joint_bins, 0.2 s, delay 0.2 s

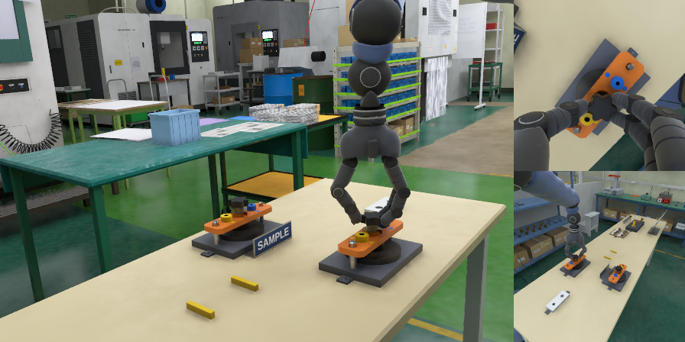R joints 110 34 -118 118 -67 7 -4, 659 -141 99, 0 1 -100, -100 7 0, 32, tips 0 -27 176, 15 27 177, -15 27 178. Torso joints 680. Base. Camera 833 729 417, 5 -97 -25, -100 -3 -6

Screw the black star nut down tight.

125 130 131 128 125 127 198 29 128 128 128 128 128 128 128 128 128 129 128 128 128
